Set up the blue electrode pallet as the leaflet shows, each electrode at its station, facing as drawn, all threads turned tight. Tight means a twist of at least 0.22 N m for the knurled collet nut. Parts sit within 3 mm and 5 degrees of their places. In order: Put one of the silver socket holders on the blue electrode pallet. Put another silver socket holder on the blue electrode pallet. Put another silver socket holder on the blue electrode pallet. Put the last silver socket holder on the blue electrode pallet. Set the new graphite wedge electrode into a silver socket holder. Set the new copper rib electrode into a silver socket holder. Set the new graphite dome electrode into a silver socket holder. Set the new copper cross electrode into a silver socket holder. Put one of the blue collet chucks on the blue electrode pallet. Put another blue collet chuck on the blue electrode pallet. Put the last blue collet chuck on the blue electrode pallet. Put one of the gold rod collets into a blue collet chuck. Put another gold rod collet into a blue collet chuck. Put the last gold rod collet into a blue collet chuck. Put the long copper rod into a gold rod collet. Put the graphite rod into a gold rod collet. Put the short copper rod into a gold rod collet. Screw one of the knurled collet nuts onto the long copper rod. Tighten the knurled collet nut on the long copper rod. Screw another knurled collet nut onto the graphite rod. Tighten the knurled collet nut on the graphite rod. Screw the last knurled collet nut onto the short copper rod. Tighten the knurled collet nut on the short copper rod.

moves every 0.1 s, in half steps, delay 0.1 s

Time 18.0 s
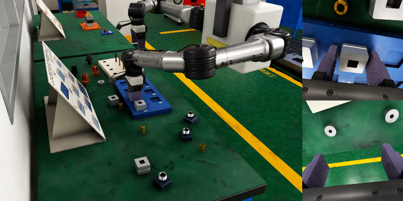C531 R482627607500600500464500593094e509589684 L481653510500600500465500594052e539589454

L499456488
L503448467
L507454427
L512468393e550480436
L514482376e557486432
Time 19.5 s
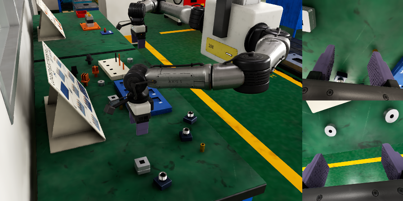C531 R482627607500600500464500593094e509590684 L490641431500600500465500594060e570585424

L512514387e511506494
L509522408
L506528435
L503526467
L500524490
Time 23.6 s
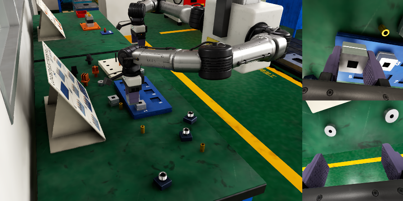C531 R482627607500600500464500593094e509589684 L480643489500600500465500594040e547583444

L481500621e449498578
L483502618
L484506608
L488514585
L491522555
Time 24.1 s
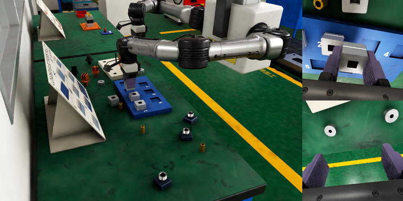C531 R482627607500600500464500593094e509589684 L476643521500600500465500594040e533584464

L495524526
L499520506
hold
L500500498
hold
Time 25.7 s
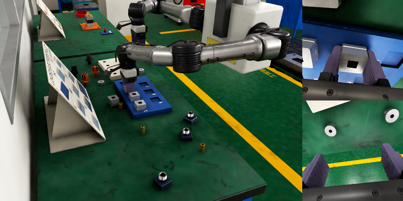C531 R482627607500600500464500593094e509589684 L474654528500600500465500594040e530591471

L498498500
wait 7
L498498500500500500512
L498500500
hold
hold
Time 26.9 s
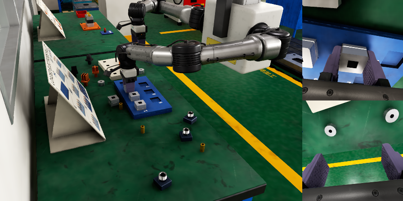C531 R482627607500600500464500593094e509589684 L474653528500600500465500594040e530591471

hold
hold
L502500500
L502494500
L500486498500500500508
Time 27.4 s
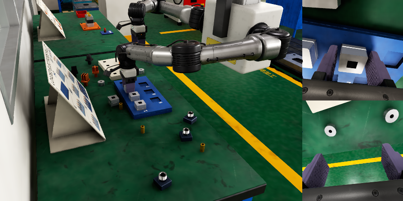C531 R482627607500600500464500593094e509589684 L474653528500600500465500594052e530591471

L494472491500498500500
L486456483500496500500
L466460458500492500500
L444476430500488500500
L438494419500486500500
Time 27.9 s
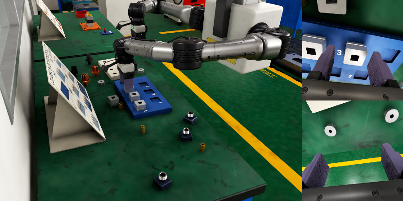C531 R482627607500600500464500593094e509589684 L470646524500600500462500592060e531588470

L444506428498488500500e498506509
L461516453498492500500
L481520478
L494518493500498500500
hold
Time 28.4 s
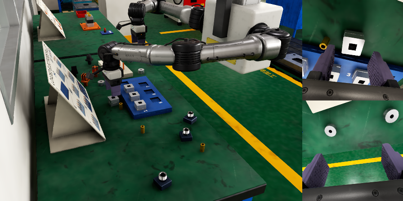C531 R482627607500600500464500593094e509590684 L458647509501600500454500589060e530590472

hold
L500502500
L500510500
L500520500
L500532500500500502500
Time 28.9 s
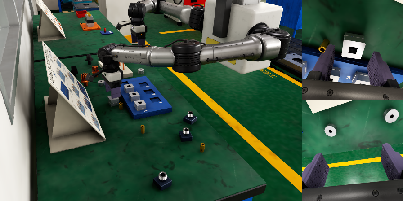C531 R482627607500600500464500593094e509590684 L458649508500600500453500588060e530592472

L498540500
L500534500
L500522502500500500460
L500508500500500500460
L500502500500500500460
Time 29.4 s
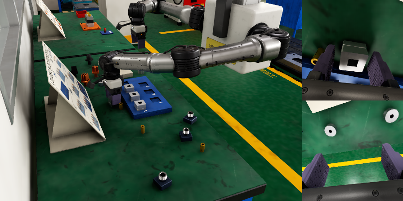C531 R482627607500600500464500593094e509590684 L458657508500600500453500588060e530596472

hold
L500500500500500500460
L500500500500500500460
L500500500500500500490
L500500500500500500490
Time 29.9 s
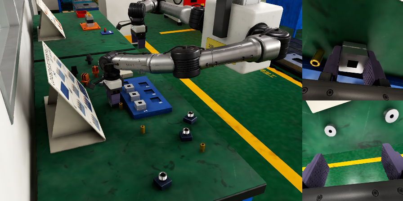C531 R482627607500600500464500593094e509590684 L458657508500600500453500588040e530597472

L500498500500500500490
L500488500
L500476500
L498460500
L499448506e500464498
L507442533500504500500
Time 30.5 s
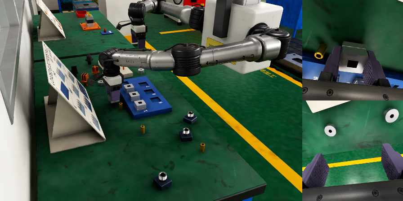C531 R482627607500600500464500593094e509590684 L458652509500600500453500588040e530594472

L514444566500508500500
L521462598500510500500
L525482613500510500500
L526496613500510500500
L525502605500508500500e488496558
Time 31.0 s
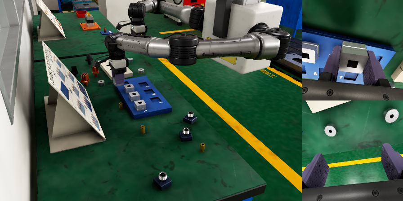C531 R482627607500600500464500593094e509590684 L463642530500600500460500592040e528588479

L520512584500508500500e487502554
L513522559500506500500e494510538
L506526529e494518522
L502522508e499516504
L500510500e500506498
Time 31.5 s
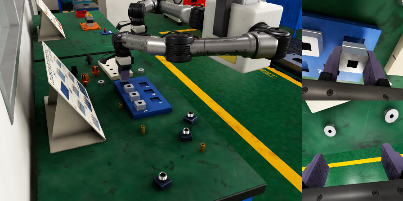C531 R482627607500600500464500593094e509589684 L467647547500600500464500593040e526590491

hold
hold
hold
L498506500
L498514498
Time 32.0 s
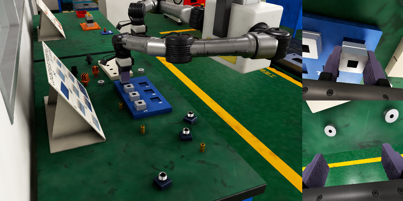C531 R482627607500600500464500593094e509589684 L467649547500600500464500593040e526591491

L498516500
L498514500
L498512500
L500514498
hold
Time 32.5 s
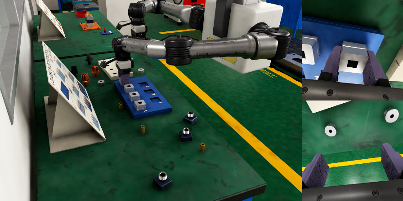C531 R482627607500600500464500593094e509589684 L467652547500600500465500594040e525593491

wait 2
L498510498
L498506498
L498498498
L498490500
L498484500
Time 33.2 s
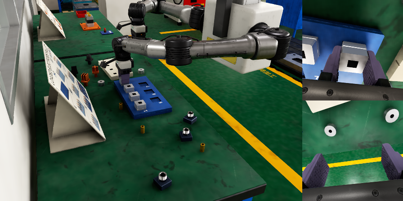C531 R482627607500600500464500593094e509589684 L467652547500600500465500594040e525593491

L500486500
L500492500
hold
hold
hold
L500502498
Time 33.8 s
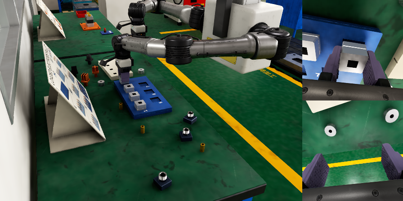C531 R482627607500600500464500593094e509589684 L467650547500600500464500593040e525592491

L500506498500502500500
L500510500e498500502
L500512500e502500500
L500512500
L498514498
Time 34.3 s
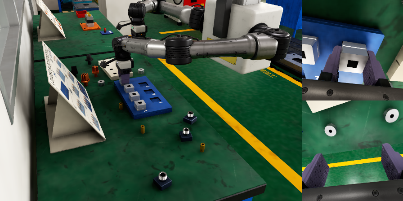C531 R482627607500600500464500593094e509590684 L467652547500600500465500594040e525592491

L498510498
hold
hold
L498498500
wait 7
L498500500500500500512
hold
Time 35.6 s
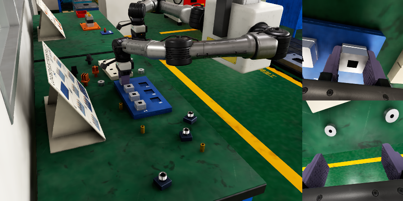C531 R482627607500600500464500593094e509589684 L467653547500600500465500594040e525593492

hold
L500500500
R498500498500502500460 L502498500
R487502495500506500500 L502490498
R467504489500512500500 L500478498
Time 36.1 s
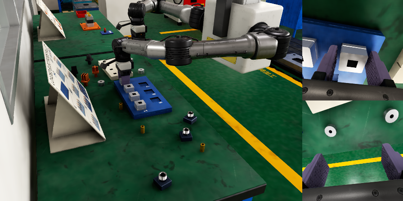C531 R482627607500600500465500594094e509589684 L467653547500600500465500594052e525593492

R438506479500528500500 L503458493
R411508468500544500500 L515442484
R395512461500556502500 L540438459
R387514459500562502500 L563446431e527452398
R384514457500562500500e439490433 L578460416
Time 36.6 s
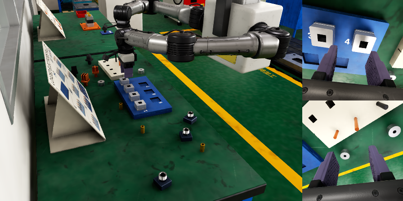C531 R461629600500600500501500600054e498588675 L473640541499600500465500594052e527587484

R382512458500562500500 L585472412
R380512458500564502500 L589480411
R382514458500564502500 L589484409
R384514457500562502500 L588486407e570482397
R383514460500562502500 L588488407e577484402
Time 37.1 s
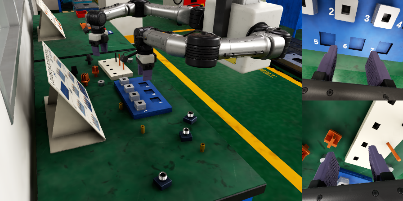C531 R430633588501600500555499583054e482587655 L495634518499600500465500594052e540579454

R385516459500562502500 L589488409e584490406
R390516462501560504500 L589488409e592488413
R405516467501552504500 L589488409
R427518473500540502500 L589486409
R456520485500524502500 L589486409
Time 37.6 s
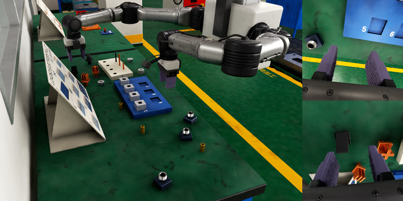C531 R402637579501600500589499545054e471589627 L519630494499600500465500594052e563575429

R480520494500512502500 L589488409
R494512499 L589488411
R498504500 L589488411e639504454
L589486409
L589486409
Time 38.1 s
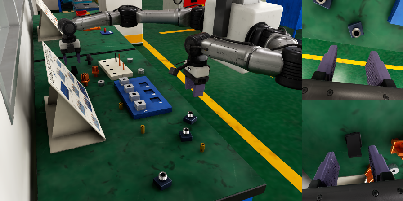C531 R398640577500600500593500537054e469591617 L542626470499600500465500594052e597576413

L589488409
L589490409
L587492410
L581498413
L570506426
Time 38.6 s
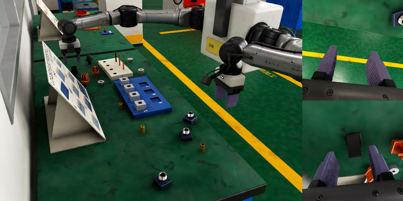C531 R398640577500600500593500537054e469591618 L565623446499600500465500594052e636583412

L555514443
L535520464
L517520482
L505512493
hold
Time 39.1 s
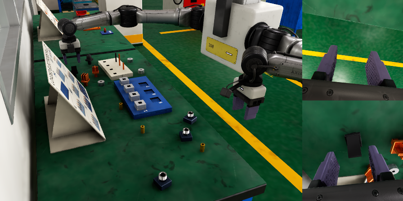C531 R398640577500600500593500537054e469591618 L575627435500600500465500594052e655589417

hold
R500510500
R500522500
R502540502
R502552502
R502556502
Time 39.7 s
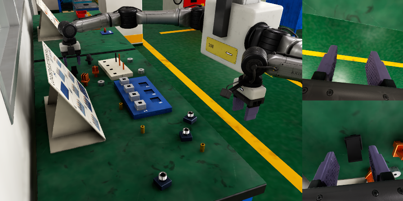C531 R398645577500600500593500537054e469593618 L575627435500600500465500594052e655589417

R502548500
R500534500e501510496
R500520500500500500460
R500508500500500500460
R500504500500500500460
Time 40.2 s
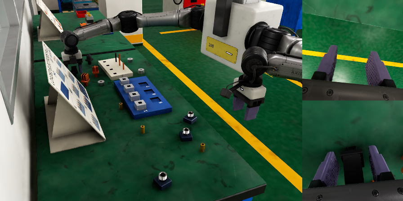C531 R398656577500600500593500537054e469598617 L575627435500600500465500594052e655588417

R500500500500500500460
R500500500500500500461
hold
R500498500
R500488500
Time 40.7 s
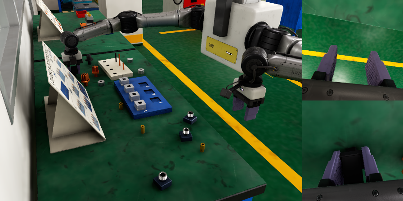C531 R399656577500600500593500537033e469598617 L575627435500600500465500594052e655588417

R502474500
R503460497500496500500
R511454494500488500500
R535456480500470500500
R559464469500452500500
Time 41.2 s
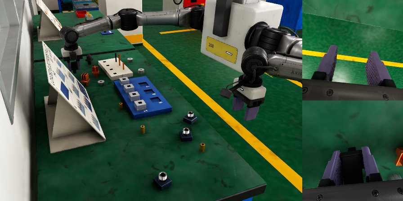C531 R400649577500600500591500541033e469595619 L575627435500600500465500594052e655588417

R572470462500442500500e507478541 Le500502500
R573472460500440498500e505480532
R572476456500438498500e504486520
R572478454500438498500e503490512
R571482452500438498500e501492504
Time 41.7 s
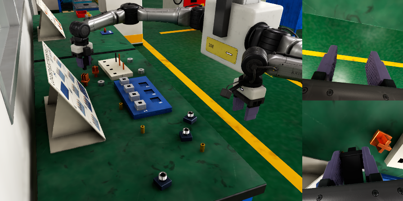C531 R417640567500600500560500580033e471590628 L575627435500600500465500594052e655589417

R569484448500440500500e499492496
R568488444500438500500e497494488
R565490441500438498500e495494478
R563492439500440498500
R562492437500440500500
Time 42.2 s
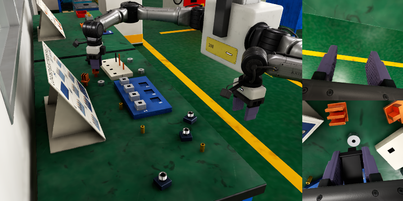C531 R436637553500600500507500600033e471588627 L575627435500600500465500594052e655589417

R560494436500438500500
R559496434500438500500
R557496434500440500500e494496452
R557498432500440500500e494496446
R555500433500440498500e498496441
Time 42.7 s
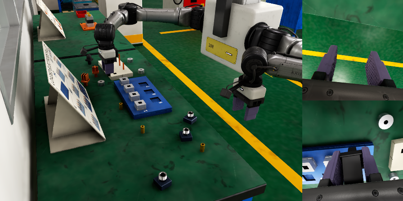C531 R452635536499600500452500588033e469587616 L575627435500600500465500594052e655589417

R555502433500440498500e499500439 Le500506500
R553498433500438500500e500498434
R553496431500438500500 L500498500
R555502431500440500500
R555498431498440500500
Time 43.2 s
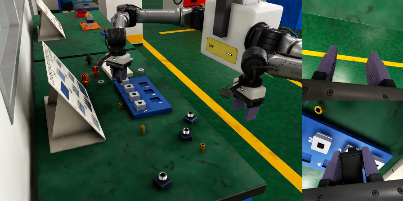C531 R466635518500600500412500548033e469587599 L575627435500600500465500594052e655589417

R555500433500440500500
R555502433500440500500
R553502433500440500500e517496429
R552506436500442500500
R543514446498452500500
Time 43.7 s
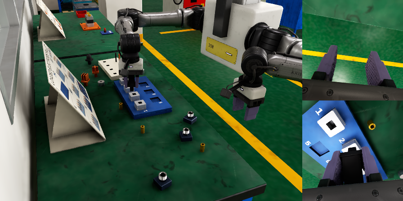C531 R481635500500600500400500494033e472587581 L576627435500600500465500594052e655589417

R534522458498464500500
R518526478500478500500
R505524493500490500500
R498514500500496500500
hold
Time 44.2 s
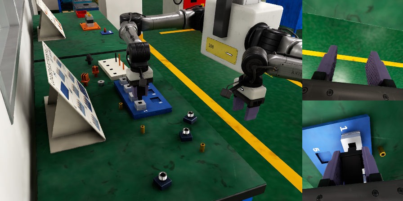C531 R488641490500600500406500465033e475591571 L576627435500600500465500594052e655589417

R500500500
hold
hold
R500504502
R502510502500502500500
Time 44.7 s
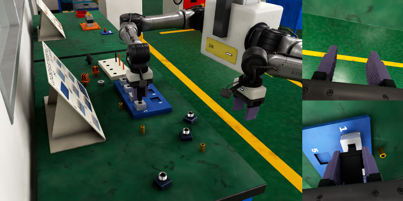C531 R488641491500600500406500465033e475591571 L576627435500600500465500594052e655589417

R502512502
R502510500
R500510500
R498512500
R498512500
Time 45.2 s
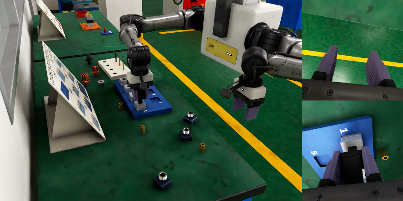C531 R489644491500600500406500465033e475593571 L576627435500600500465500594052e655589417

R500512500
R500512500
R500512500
R500512500
R500508500
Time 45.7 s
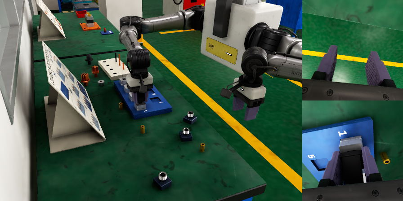C531 R488647491500600500406500465033e475595571 L576627435500600500465500594052e655589417

hold
hold
R500502500500500500513
hold
hold
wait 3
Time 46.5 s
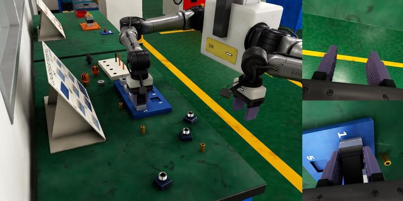C531 R488648491500600500406500465042e475595571 L576627435500600500465500594052e655589417

R500494500
R500484500
R500472500
R500464500
R500456500500500500508e498472500
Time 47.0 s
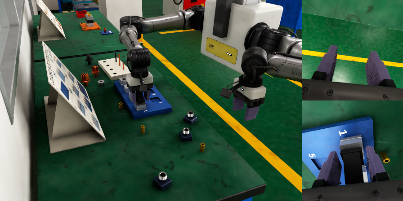C531 R488645491500600500406500465046e475594571 L576627435500600500465500594052e655589417

R500446500500502500500e500466500
R481442516500506500500e494464518
R450452544500514500500e484472548
R425464567500518500500e477480574
R413480578500520500500e478494578
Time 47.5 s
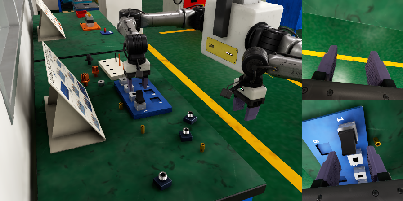C531 R484632495500600500405500470053e473586576 L576627435500600500465500594052e655589417

R409492579500522500500e481498584
R411500579500522500500e486498579
R409500579500522500500
R409502581502522500500
R409500581502522500500
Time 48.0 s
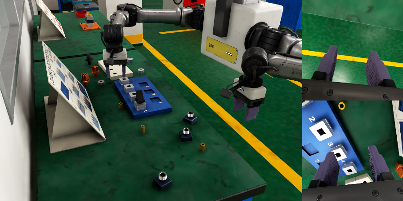C531 R460630516500600500401500490054e469585597 L576627435500600500465500594052e655589417

R409502579500522500500
R409504579500522500500e501500553
R409506581500522502500e501498545
R411508579500522502500e502504536
R414518576500522500500e502510528
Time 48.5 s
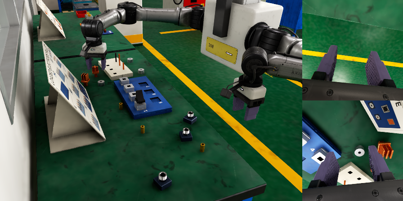C531 R435630537500600500401500510054e469586612 L576627435500600500465500594052e655589417

R428532565500520500500
R447542548500516502500
R467542528500510502500
R486534511500506500500
R496522501
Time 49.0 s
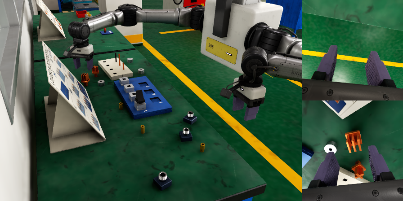C531 R418639552500600500403500526054e469590617 L576627436500600500465500594052e655589417

hold
hold
hold
R502508500500498500500
R502520500500496500500
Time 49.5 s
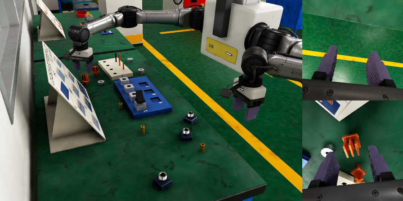C531 R418641552500600500404500527054e469591616 L576627435500600500465500594052e655589417

R502538500500492502500
R502550498500490502500
R502552500500492500500
R502542500500496500500
R500530500500498500500
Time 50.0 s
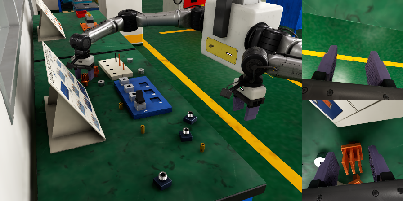C531 R418652552500600500402500520054e469596616 L576627435500600500465500594052e655589417

R500518498500498500460
R500510500500500500460e500494498
R500502500500500500460e500494500
hold
R500500500500500500460
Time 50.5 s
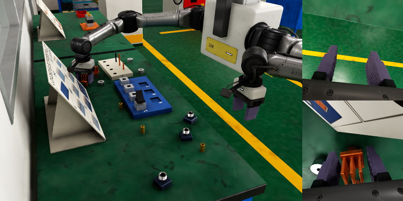C531 R418656552500600500402500519044e469598615 L576627435500600500465500594052e655589417

R500500500500500500461
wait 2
R500498500
R500488500
R502474500
R507460494500504500500
